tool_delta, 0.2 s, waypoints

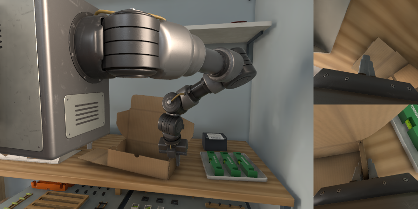R 78 334 828, 13 88 45, 96 0 -29, 14. L -320 298 939, 0 100 -1, 99 0 13, 0. Base. Camera 365, 0 10 99, 100 0 0

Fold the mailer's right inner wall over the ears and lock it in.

R498507504499501500499 L523490524499500544500 B500500500
